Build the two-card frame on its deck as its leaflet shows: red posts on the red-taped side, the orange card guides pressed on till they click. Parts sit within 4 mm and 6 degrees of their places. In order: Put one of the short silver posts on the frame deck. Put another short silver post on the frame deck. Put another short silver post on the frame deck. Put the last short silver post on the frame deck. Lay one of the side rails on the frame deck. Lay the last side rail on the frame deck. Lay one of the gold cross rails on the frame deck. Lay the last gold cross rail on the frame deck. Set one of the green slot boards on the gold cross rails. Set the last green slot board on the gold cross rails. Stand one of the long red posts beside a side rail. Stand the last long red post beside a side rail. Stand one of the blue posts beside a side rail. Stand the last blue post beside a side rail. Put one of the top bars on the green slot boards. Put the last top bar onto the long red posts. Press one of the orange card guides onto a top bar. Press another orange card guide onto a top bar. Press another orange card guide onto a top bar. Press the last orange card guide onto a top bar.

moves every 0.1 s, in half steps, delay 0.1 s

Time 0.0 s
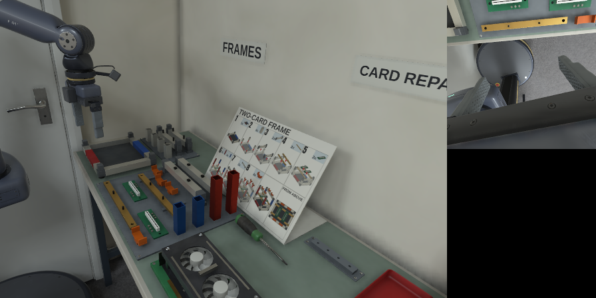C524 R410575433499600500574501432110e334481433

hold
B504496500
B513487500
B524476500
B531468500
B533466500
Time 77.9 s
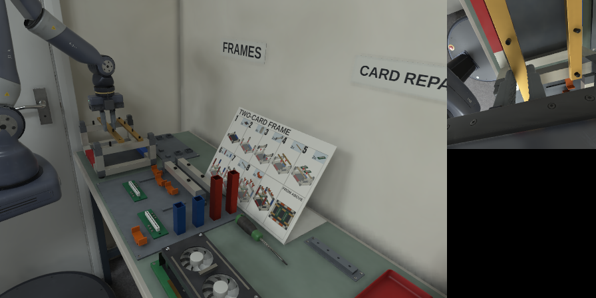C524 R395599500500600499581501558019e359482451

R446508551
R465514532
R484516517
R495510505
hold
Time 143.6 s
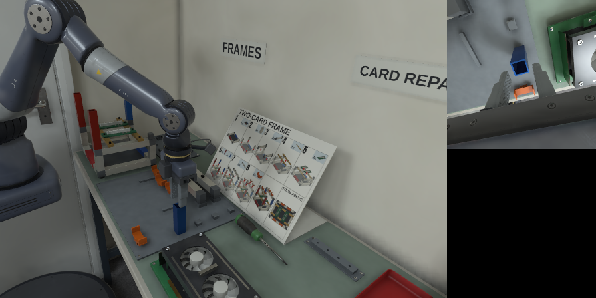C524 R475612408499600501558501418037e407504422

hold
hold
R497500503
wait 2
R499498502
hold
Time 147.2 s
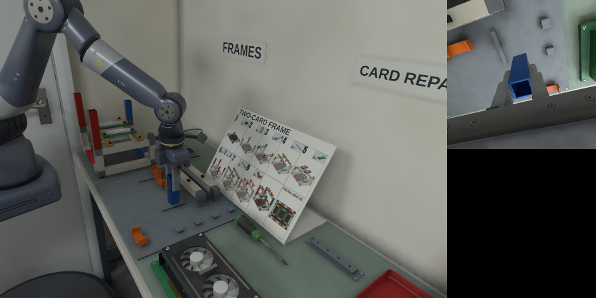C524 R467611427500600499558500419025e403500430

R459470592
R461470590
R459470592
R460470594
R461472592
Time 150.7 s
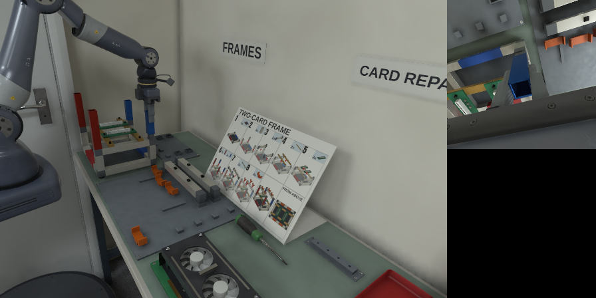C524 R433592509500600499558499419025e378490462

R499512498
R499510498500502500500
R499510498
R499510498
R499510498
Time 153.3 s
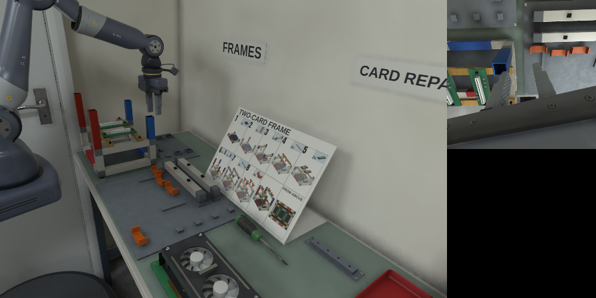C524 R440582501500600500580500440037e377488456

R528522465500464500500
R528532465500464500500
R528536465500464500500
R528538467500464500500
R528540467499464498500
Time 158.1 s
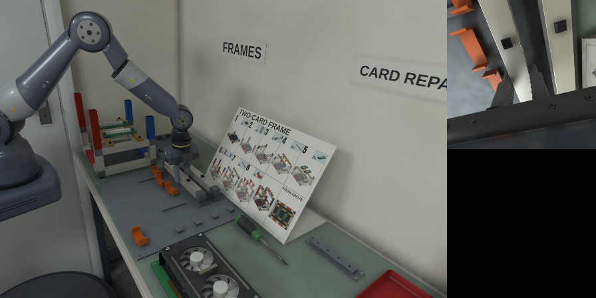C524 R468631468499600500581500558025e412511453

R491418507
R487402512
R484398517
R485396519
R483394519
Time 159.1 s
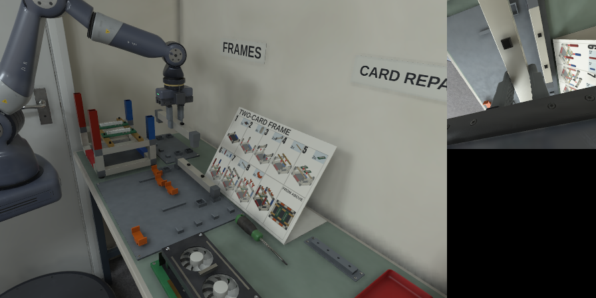C524 R462582476500600500581500558025e388492449

R461466546
R447486565
R437496578
R431502581
R431504581
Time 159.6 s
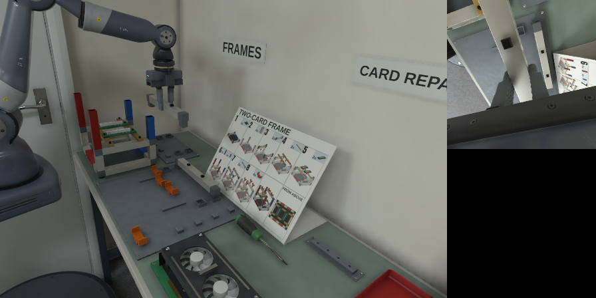C524 R451574490500600500581500558025e380488452

R432502583
R432502583500502500500
R431502581
R433502581
R435502580
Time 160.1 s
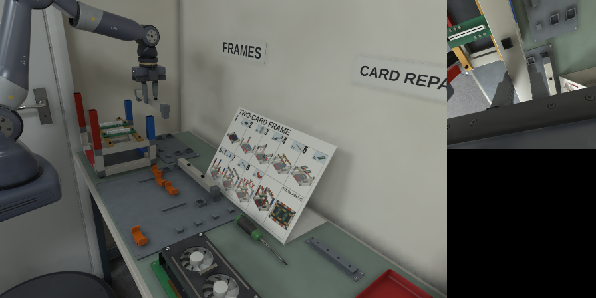C524 R432575513500600499582500557025e373488459

R437504578
R442506568
R453510555
R468514536
R486516516
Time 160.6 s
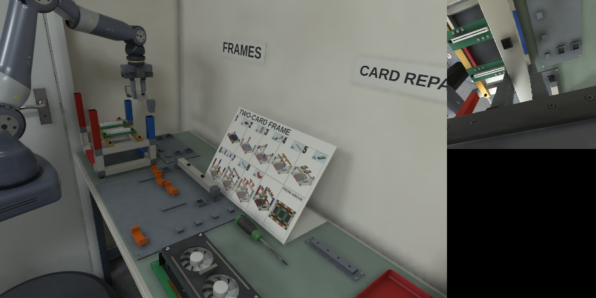C524 R416577533500600499582500557025e370490468

R495510504
hold
R499498498
hold
hold
hold
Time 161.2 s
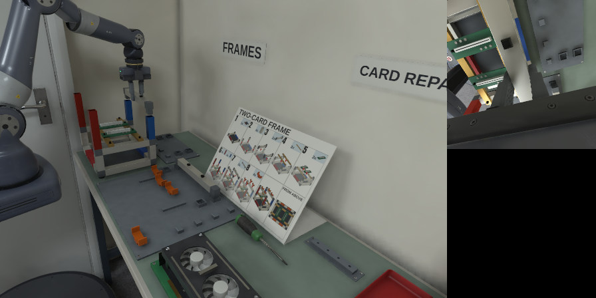C524 R414579535500600499582500557025e370491470

R501498496
hold
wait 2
R501500498
R501504498501500502500
R499508498
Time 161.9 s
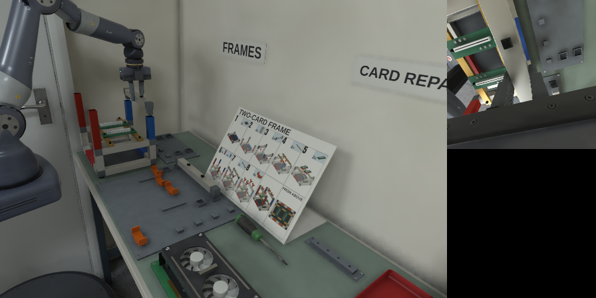C524 R415580535500600499582500557025e370491470

R499510498
R499510496
R499510496
R499510498
R499510498
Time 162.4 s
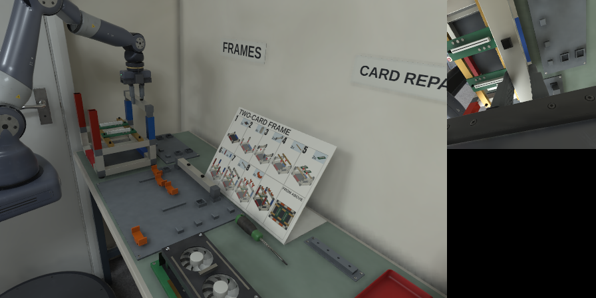C524 R415583535499600499582501557025e371491470

R499508498
R499508498
R499510498
R499510498
R499508498
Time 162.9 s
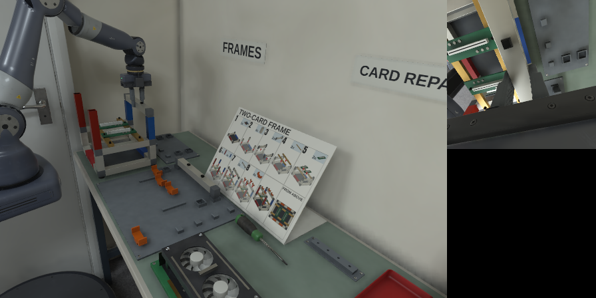C524 R415586535499600499582501557025e371492471

R499506498
hold
hold
R501500498500500500512
R501498498
hold
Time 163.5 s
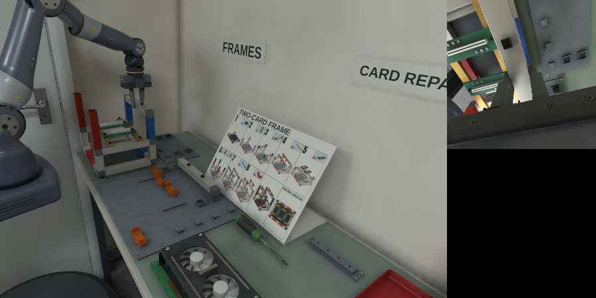C524 R415587535499600499582501558029e372492472

hold
hold
R499484498
R501468498
R507452490
R519446478
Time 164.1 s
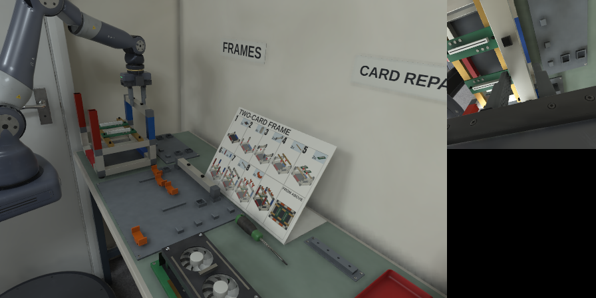C524 R415584535500600499582501558037e371491471

R541456460
R564472440
R576490429
R581496425
R582500423
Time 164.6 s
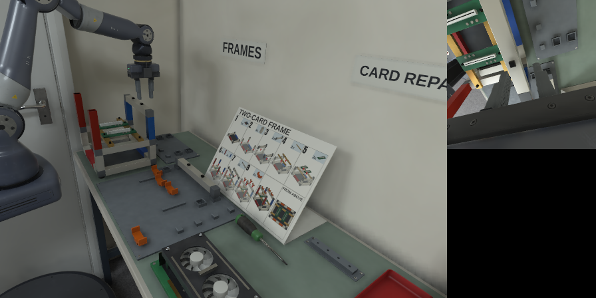C524 R427575523499600500582501558037e373489464

R582504423
R574520431
R571540434
R564560440
R559570444
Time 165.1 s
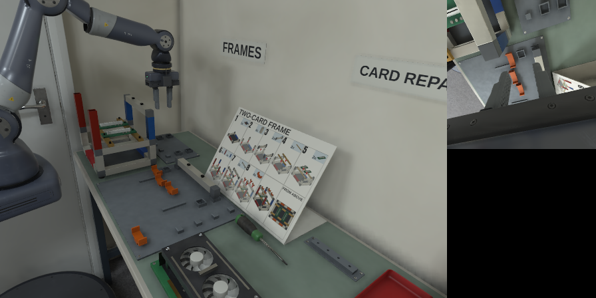C524 R449579504499600500582501558037e383492459

R559576444
R558574446
R556576449
R558576446
R558574446501498498500
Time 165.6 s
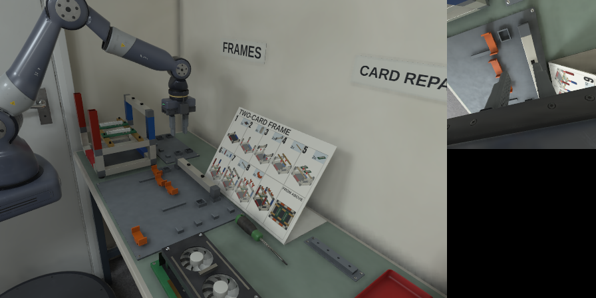C524 R463597491499600500582501558037e398500458

R556574447
R549572453
R538560465
R523546477
R509530489
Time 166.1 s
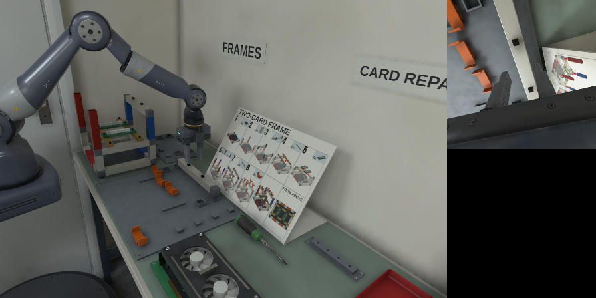C524 R479619477499600500581501558037e412512456

hold
R499502498
hold
hold
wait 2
R496498501
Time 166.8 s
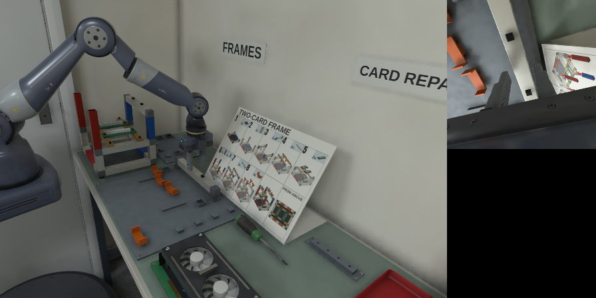C524 R480623476500600500581500558037e414514456

hold
R498498501
hold
hold
R499508498500502500500
R499518498498502501500
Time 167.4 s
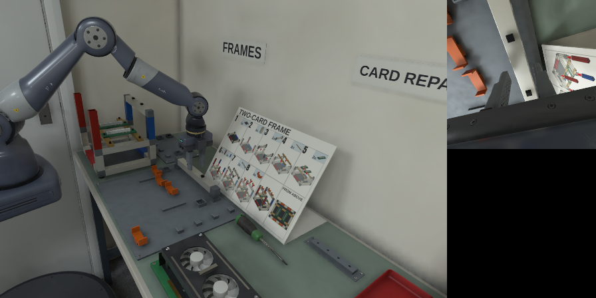C524 R480623476500600500581500558037e414514456

R499530498
R498536499
R498530499
R498520499
R500508500
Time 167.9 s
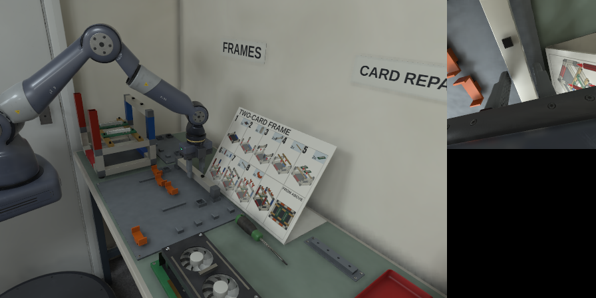C524 R480631476499600499582501558037e417518457

hold
hold
R498500499500500500463
hold
hold
hold
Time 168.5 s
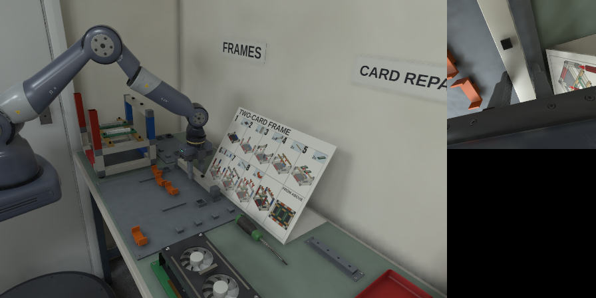C524 R480632476499600499582501558027e418519457

hold
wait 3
R498484499
R498466499
R494438502
R488414503
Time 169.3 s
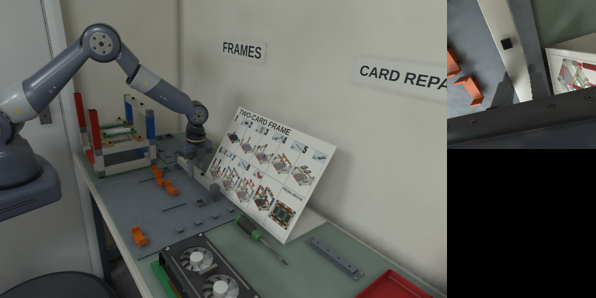C524 R480629476499600499582501558025e417517456

R478398504
R472394506
R471392508
R471394508
R469396507
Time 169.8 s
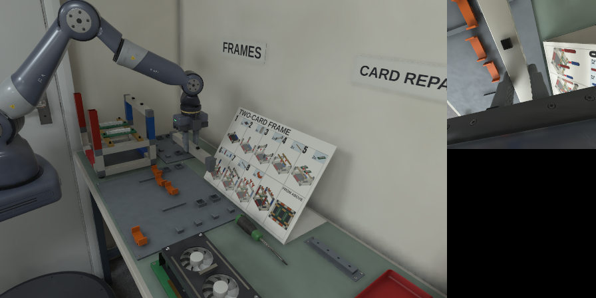C524 R475606477500600499582501558025e404504454

R469394507
R471396506
R471400508
R465414510
R453436511
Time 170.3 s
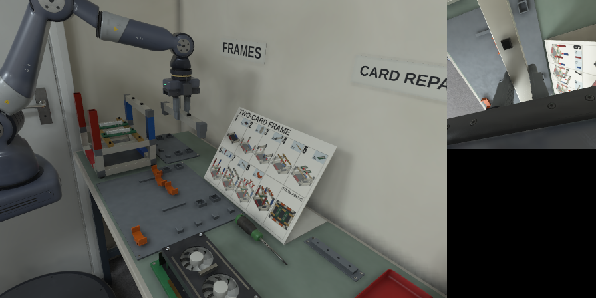C524 R467576480499600499582501558025e391493451

R432462517
R411482525
R400492528
R394494530
R394494528
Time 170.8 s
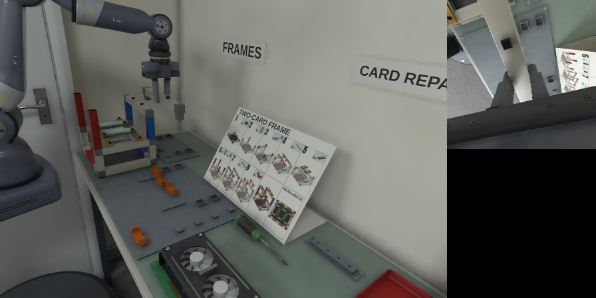C524 R447566485500600499582501558025e374486449

R395492527
R396494529
R394494530
R396494529
R396494529
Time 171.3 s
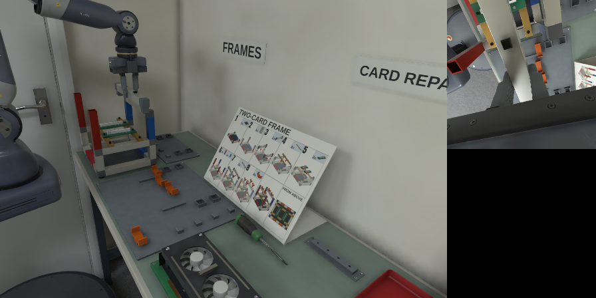C524 R419565493500600499582501558025e356481442

R396494529
R396494529
R396494529
R398494529
R410498527
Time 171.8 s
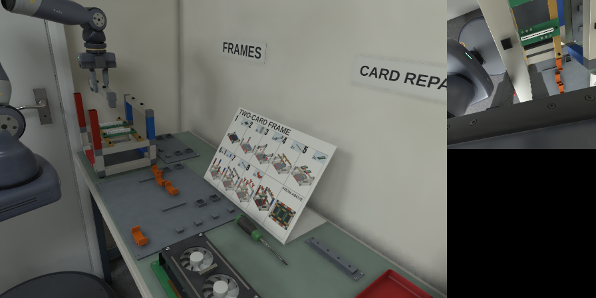C524 R391564501500600499582501558025e346480434

R423504523
R450512516
R475516507
R492510502
R498502501
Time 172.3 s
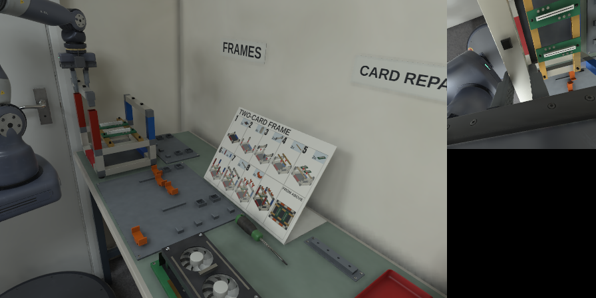C524 R374565506500600499582501558025e345480431

hold
hold
R502498499
hold
R504500499
R504500499
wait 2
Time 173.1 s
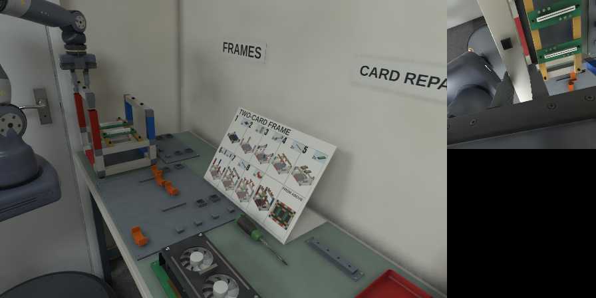C524 R374567506500600499582501558025e345480432

hold
R500502500502500499500
R500508500
R500510500
R500510500
R500510500
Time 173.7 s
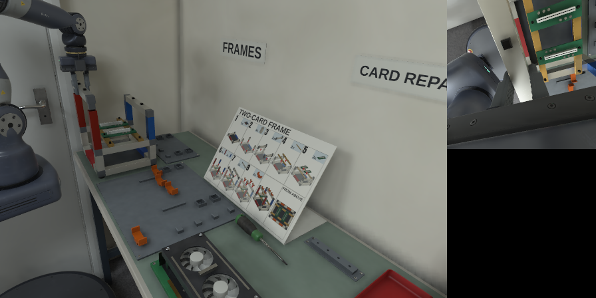C524 R374568506500600500582500558025e345480432

R502510499
R501510498
R501510498
R499510498
R500510500
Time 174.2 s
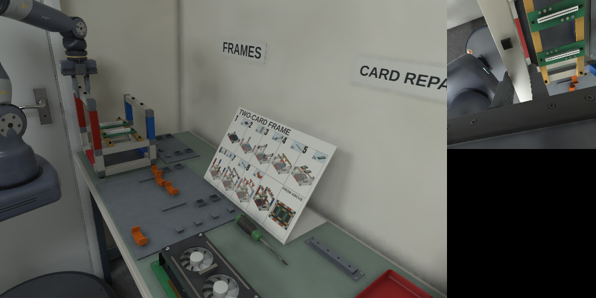C524 R374572506500600500582500558025e346480433

R500510500
R502508499
R502508499
R501508498
R499506498
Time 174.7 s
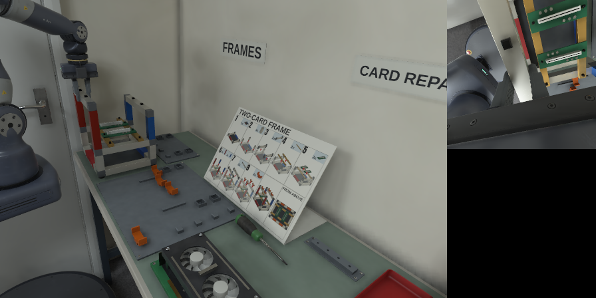C524 R374574506500600499582500558025e346480434

hold
hold
R502500499502498501512
R502498499
hold
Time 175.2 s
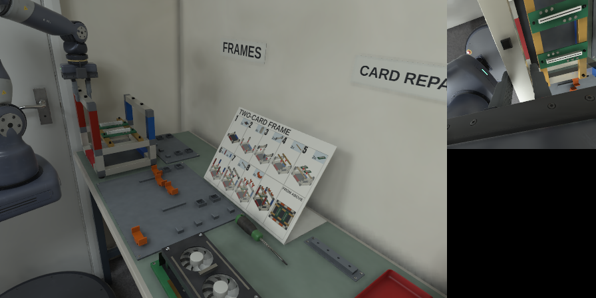C524 R374574506500600500581500558034e346480435

hold
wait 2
R500486500
R502472499
R509456495
R521448492
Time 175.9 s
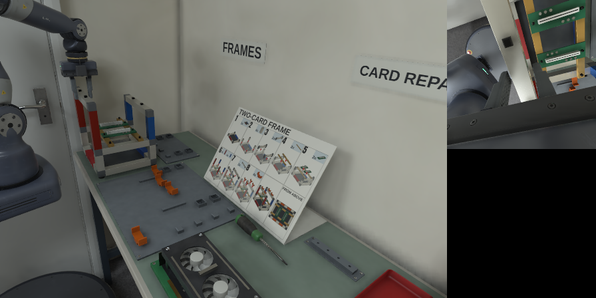C524 R374571506499600500581500558037e346480433

R546456485
R571472480
R591490475498502499500
R596508471
R592532472
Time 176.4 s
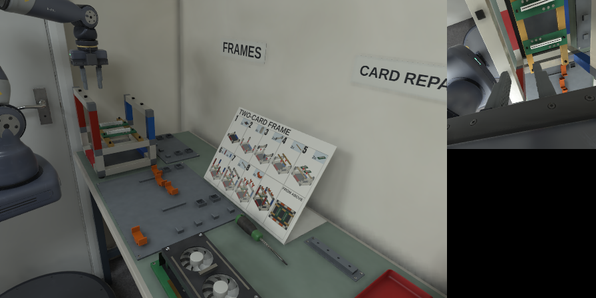C524 R388562502499600500581501558037e346480433

R584550474500500500493
R580562475
R578564476
R578564476499502498500
R579564478
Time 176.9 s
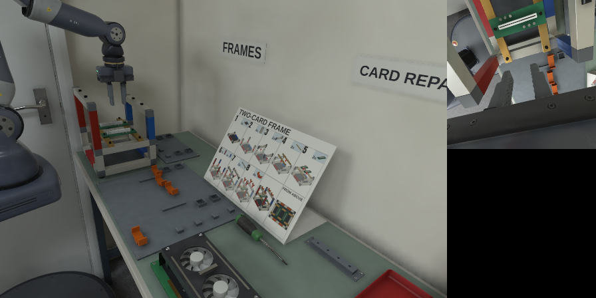C524 R411575495499600500582501558030e355481443

R579566478
R578566476
R571572478499500498500
R559578481
R542588486
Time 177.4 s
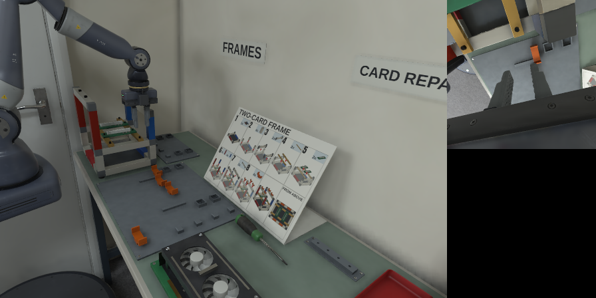C524 R432593489499600500582501557030e374486452

R528596490
R523600494
R521598494
R517586493
R511572495
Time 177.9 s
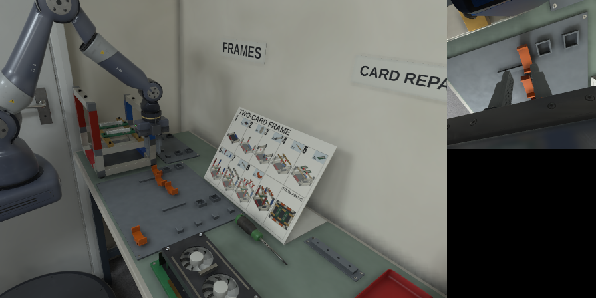C524 R440619487499600499582501557030e392496460

R507550496
R504530499
R500512500
hold
hold
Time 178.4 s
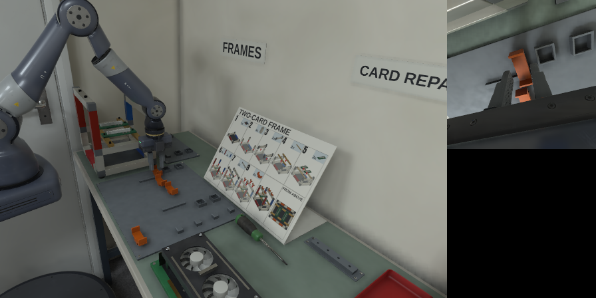C524 R442631486499600499582501557030e399503463

hold
hold
R499500498
hold
R497500497
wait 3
R501512502
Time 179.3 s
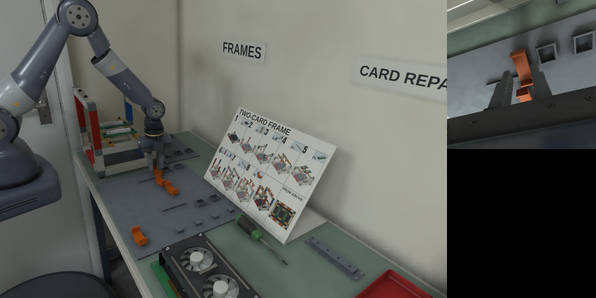C524 R442631486499600500582501557030e399503463

R501524504
R501530502
R498526501
R500514500
hold
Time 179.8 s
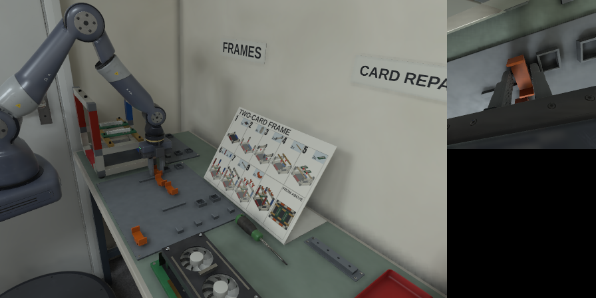C524 R442637487499600499582501557030e402506465

R499500498
R498500499500500500470
hold
hold
R499498498
